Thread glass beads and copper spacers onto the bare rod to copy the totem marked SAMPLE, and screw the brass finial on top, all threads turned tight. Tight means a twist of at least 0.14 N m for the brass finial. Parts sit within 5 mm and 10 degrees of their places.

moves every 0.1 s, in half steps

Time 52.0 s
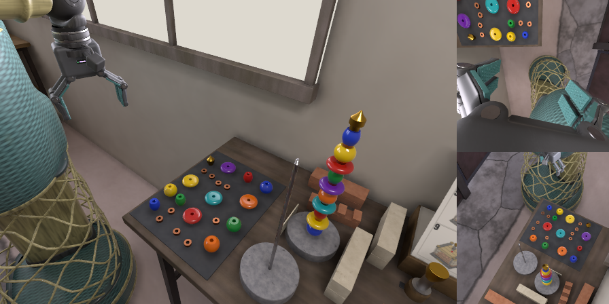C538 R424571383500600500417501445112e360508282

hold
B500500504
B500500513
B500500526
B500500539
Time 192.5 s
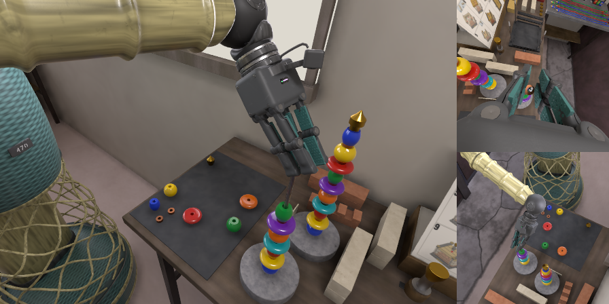C538 R530560324546575452428500430018e407512280

R500572500
R498580500
R498570502
R500552500
R498534500
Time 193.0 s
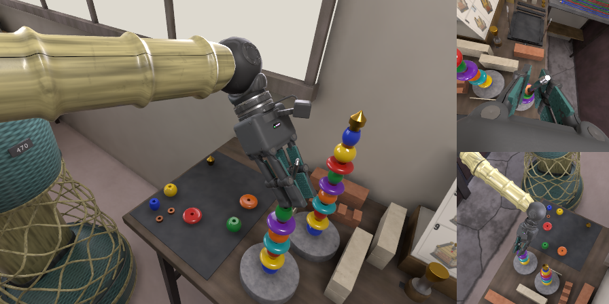C538 R530578323546575452428500430018e409518278

R498524500502500500512e505516493
R500510502e503512493
hold
hold
hold
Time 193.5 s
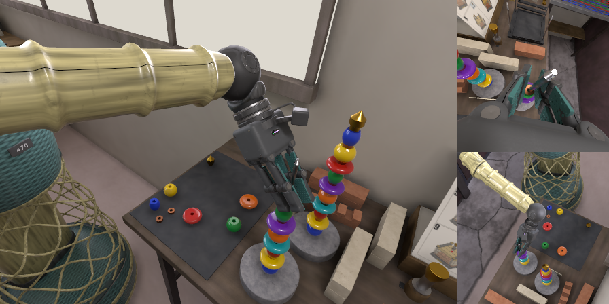C538 R530580324546575453428500430018e410520277

hold
hold
hold
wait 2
R483494516
R464492533500500500535
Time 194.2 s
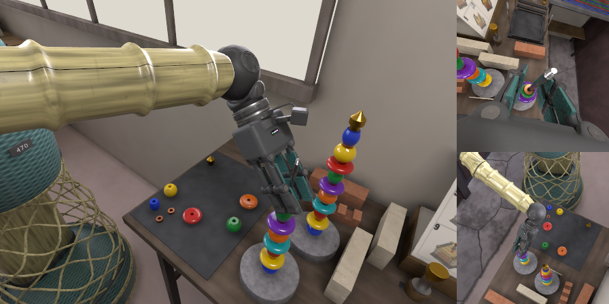C538 R529579325546575453428500431030e409519277

R444504545
R433524548
R428548543
R427562539e500510490
R429570538e507518492
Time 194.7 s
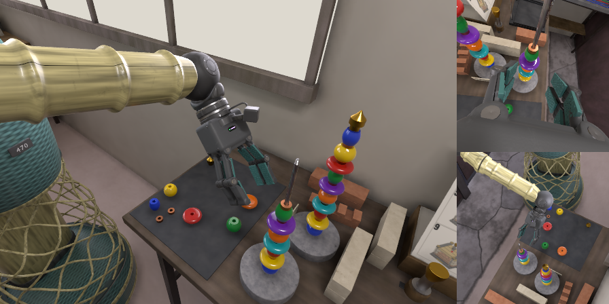C538 R511587337547575453428501430065e407517276

R433572539e510518500
R435574541e513518505
R438572544e519520510
R439572546e524522517
R441574548e530528522
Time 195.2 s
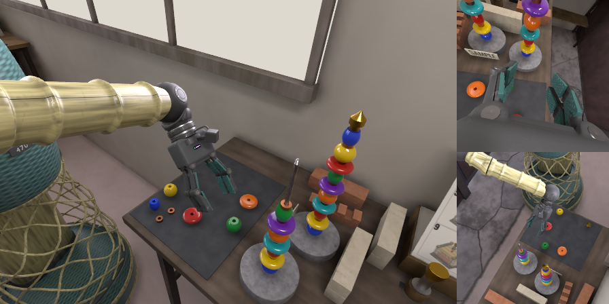C538 R494607348547575453428501430065e411522278

R444574551
R449572554
R451570558
R455566557
R465554547e533532538
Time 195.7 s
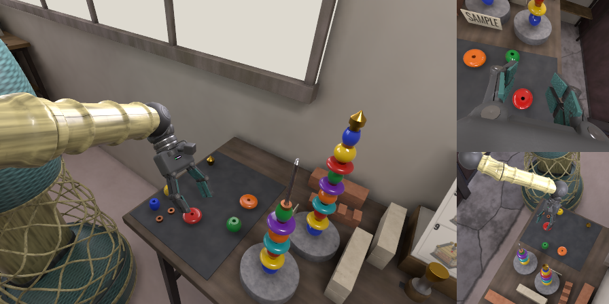C538 R481626363546575453428501431065e421530287

R477538536e525528527
R488520519
hold
hold
R500498500
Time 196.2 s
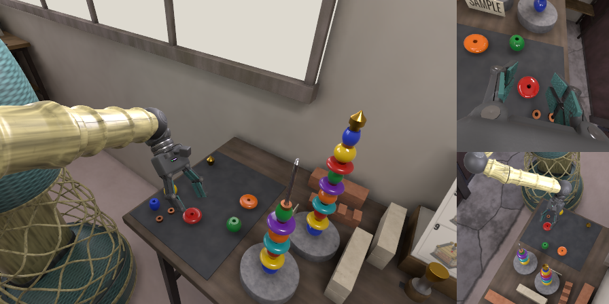C538 R477631367546575453428500431065e424534291

R500502502
R505516495
R508530490
R508540488
R507542492
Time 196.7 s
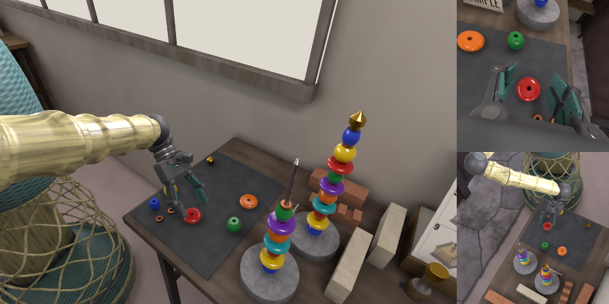C538 R479637366546575453428500431065e425537291

R505534495
R505522497
R502512498
hold
hold
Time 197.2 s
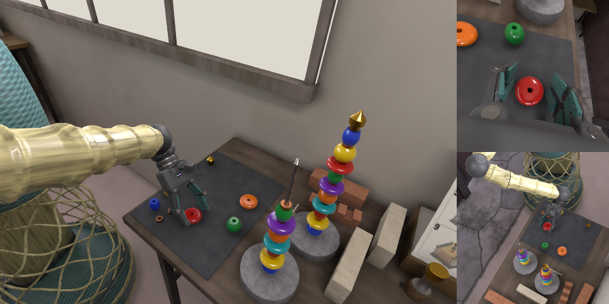C538 R480643365546575453428500431066e427540291

R500500500500500500484
hold
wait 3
R500500500500500500495
hold
hold
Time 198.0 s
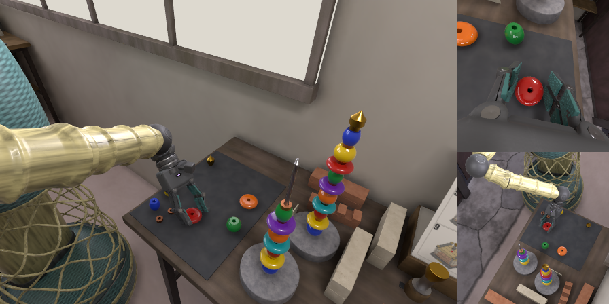C538 R480643365546575453428500431053e426540291

R500478502e495490495
R500452502e488476492
R500422500e479456488
R500400500e473444488
R500390500e468440487
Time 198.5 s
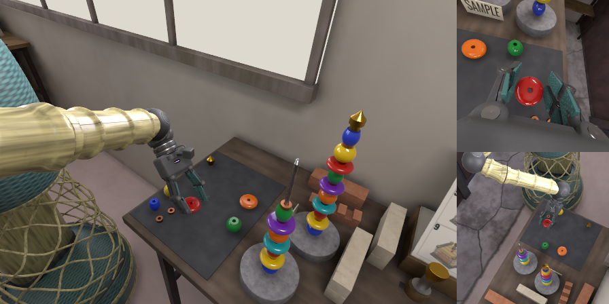C538 R480627365546575453428501430053e422531289

R502390500
R504388499
R504386499
R506386499e463446492
R507388496e465454491
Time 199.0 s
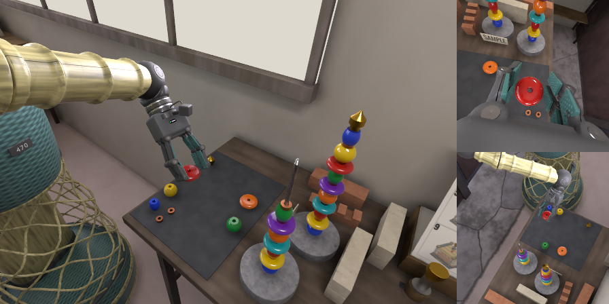C538 R481597365546575453428501430053e412515286

R507388494e466454493
R509388496e467454499
R513388493498500500500e467456499
R516390490
R520392487
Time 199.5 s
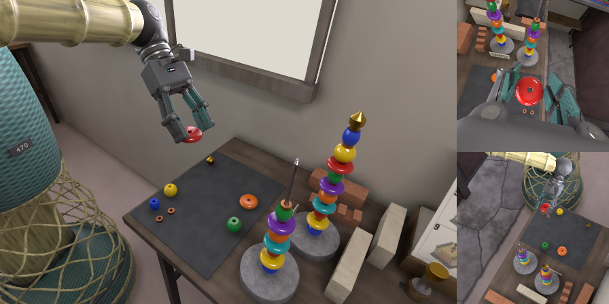C538 R483567362546575453428500430053e403503285

R525392484
R536398476e477476499
R548406465e485486497
R563428451
R575448440
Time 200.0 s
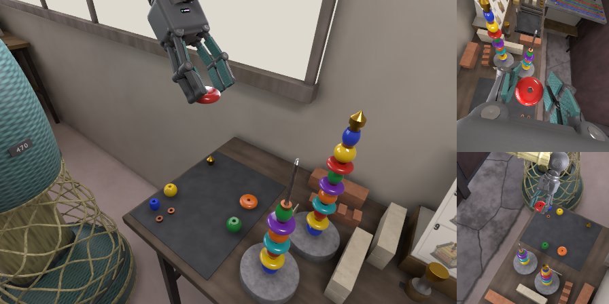C538 R494542354545576453428500430053e398497284

R582478435
R585502430
R584520428
R582532428e523540485
R577538434e526544486
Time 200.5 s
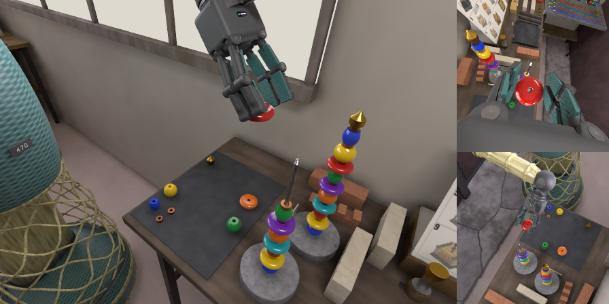C538 R516542335545576453428499431053e402504282

R572542437
R559536450
R539526465
R521514483
hold
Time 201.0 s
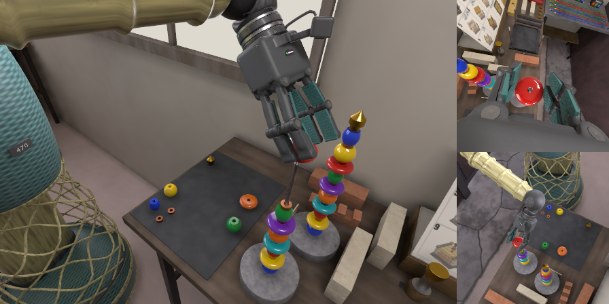C538 R530549323546575453428500430053e406511281

hold
hold
hold
hold
R498504502
R498508502
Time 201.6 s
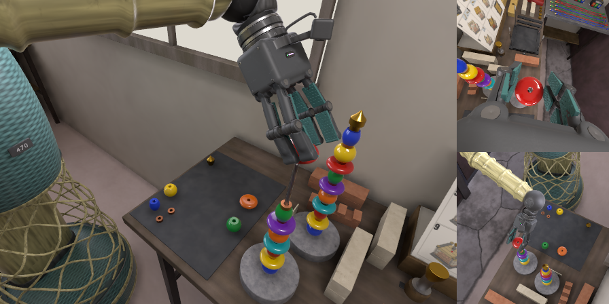C538 R530550323546575453428500430053e406511281

R500512500
R500514500
R500516500
R498518502
R498526502
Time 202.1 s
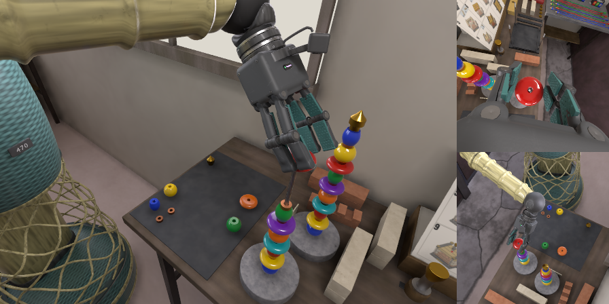C538 R530554323546575452428500430053e407512280

R500538500
R500560500
R500580502e513536487
R500580502
R498566500
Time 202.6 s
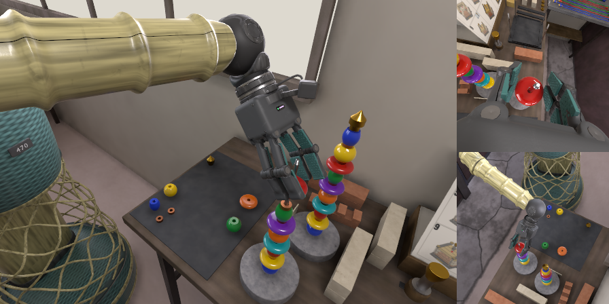C538 R530571324546575452428500430053e409519277

R498542500
R498526502502500500513
R498514502
hold
hold
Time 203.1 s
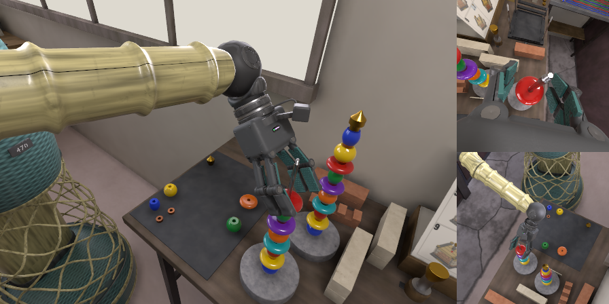C538 R530578324546575453428500430066e410522276

R500498500
hold
hold
hold
R484494518
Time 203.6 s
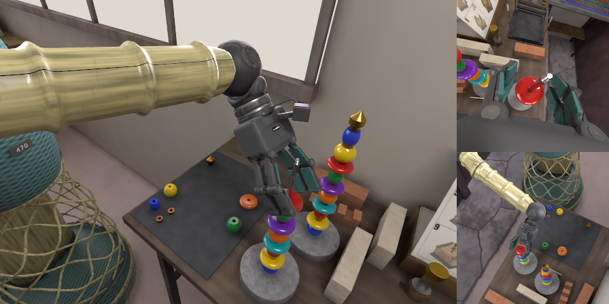C538 R529578324546575453428500431066e410522276

R463488537500500500464
R442490552
R425500560e490484500
R416522554498504500500e493492497
R413542544500510502500
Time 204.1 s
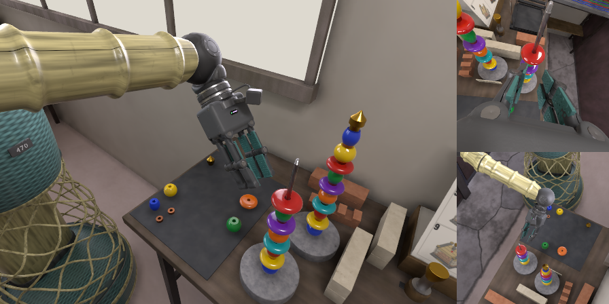C538 R514578336546575452428500431030e407517276

R413554540500516502500
R413558540500520502500
R413560540500522502500e516508515
R416562537500524502500e522516518
R418566537500524502500e526518523
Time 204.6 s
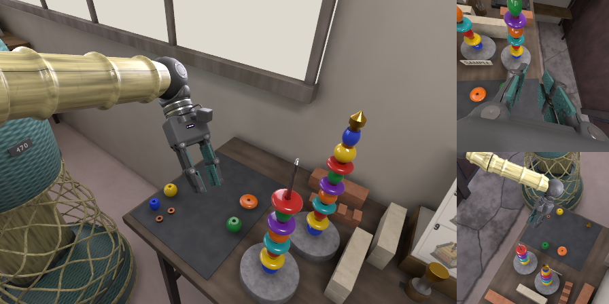C538 R488595348536575445416501446030e410519279

R418568537500524502500e523496540
R418568537498526502500e522482552
R420568538498526502500e527496549
R422574538500524502500e529498555
R428578534500522502500e528492561
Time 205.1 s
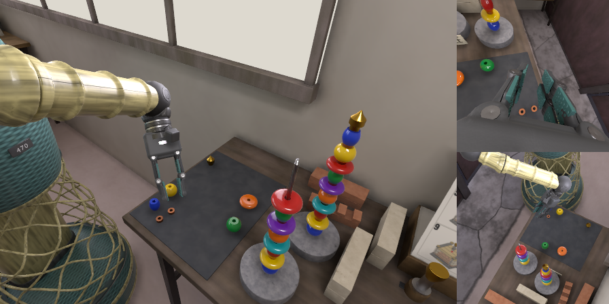C538 R468614357523575438406500465030e417517291

R432578536500518502500e533508554
R438576536500514502500e536532541
R453566527
R467550520
R482524512502502500500
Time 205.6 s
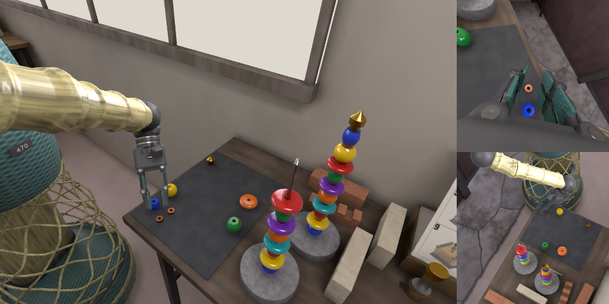C538 R455631365518575436404500473030e425523302

R493508506
hold
hold
R503514493
R504530489
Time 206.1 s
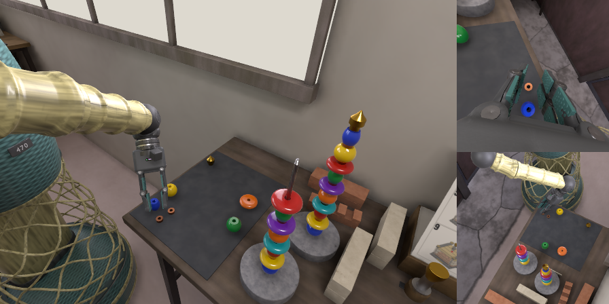C538 R455633364517575437403500474030e425524302

R503542485
R501544487
R503534493
R501524496
R501512496
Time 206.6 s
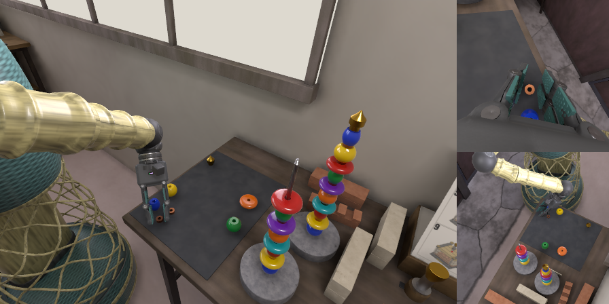C538 R455643362517575436403500474030e428530302

R500504498
hold
R500498502500500500484
hold
R500500500
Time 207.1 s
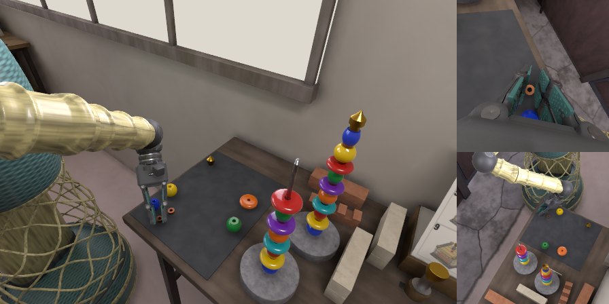C538 R455643362517575436403500474018e428530302

R500500500500500500494
hold
hold
R500480500
R502456500e485476489
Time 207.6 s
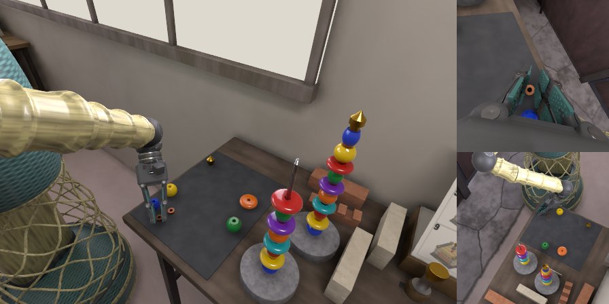C538 R456641362517575436404500474018e427529302

R505430497500498500500e475460481
R511412493e467448479
R520400489500496500500e460440476
R526398488498492500500e457442475
R531400485498488500500e457446475
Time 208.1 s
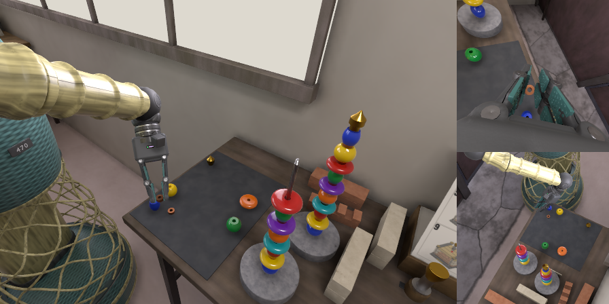C538 R460615359520575438405500469018e418515296

R537404482500486500500e455452473
R544406478500486500500e457456471
R548408477500486498500e459462472
R552410474500486498500e459468474
R556414473498484500500e462472476
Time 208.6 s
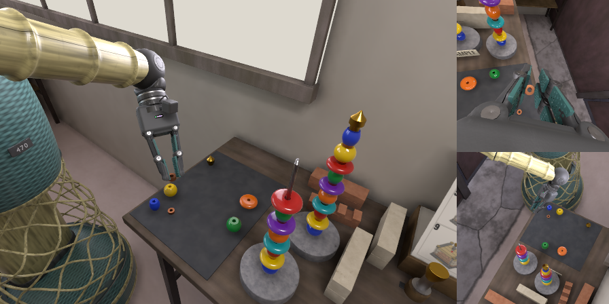C538 R471593354528576441409500458018e406504288

R559416470498484500500e466478477
R561418470500484498500e470482476
R564422467500482498500
R568426466500482498500
R572432466500484498500
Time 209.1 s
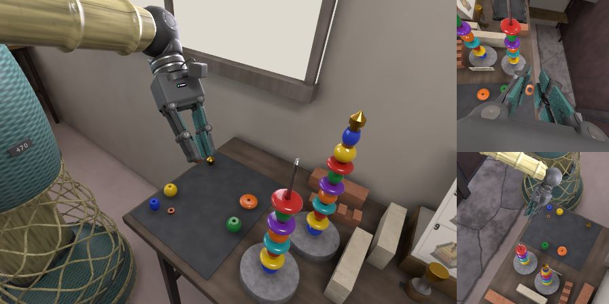C538 R490569344537575446418500443018e398500282

R576434465500484498500
R578438462500484498500
R579442460500486498500e502508491
R583448459500488498500e509514496
R587456458500488498500
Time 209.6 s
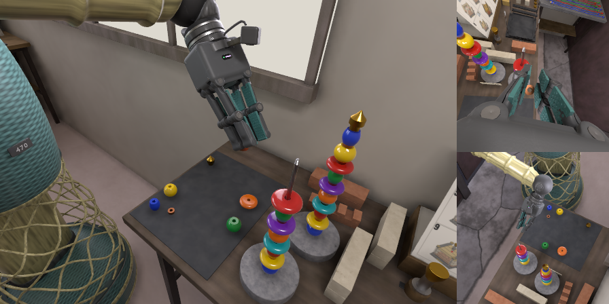C538 R512553333544576451425500433018e398501280

R587468458500490498500
R583478459500494498500
R568490466
R550502477
R526504488
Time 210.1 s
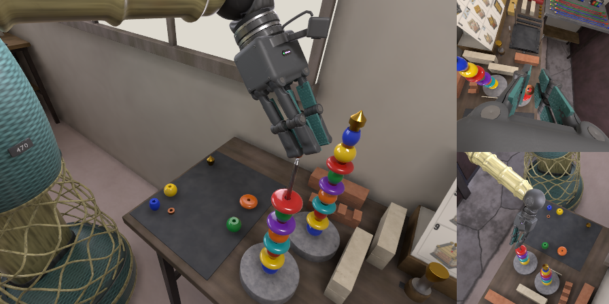C538 R529550323545576453428500431018e404505283

hold
hold
hold
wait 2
R500500502
hold
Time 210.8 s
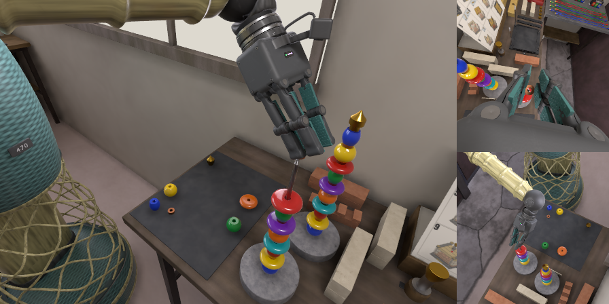C538 R530550324546575453428500431018e404505283

hold
R500500502
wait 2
R498502500
R498506500
R500512500
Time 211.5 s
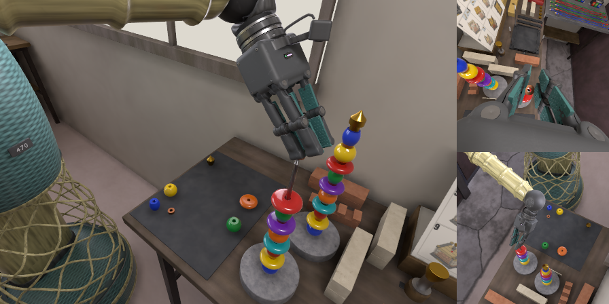C538 R530550324546575453428500431018e404506283

R500516500
R500516500
R500516500
R500522500
R500530500
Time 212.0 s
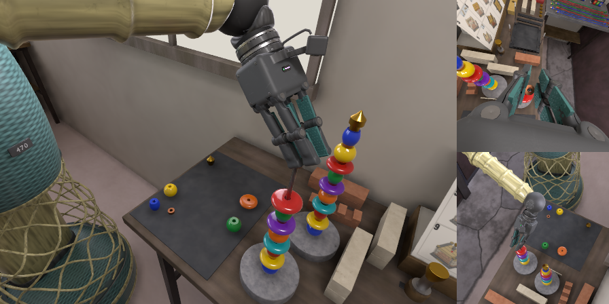C538 R530555324546575453428500431018e405507282

R500550500
R498566500e512528489
R500566500e514530489
R500556500
R498538502
